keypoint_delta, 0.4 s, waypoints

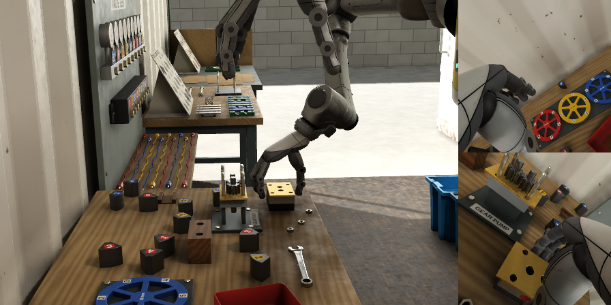R 114 462 1399, 0 100 0, -100 0 -3, 72, tips 11 7 134, 24 95 136, 6 95 135, -11 96 131. L 60 83 730, 0 100 0, 100 0 2, 104, tips 9 10 133, 25 -112 135, 6 -113 135, -11 -113 131. Base. Camera 1349, 0 25 97, 100 2 0

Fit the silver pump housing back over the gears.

R500500500489500500511500500t501505500i500494500m500493500r500493500 L500500500 B500500500
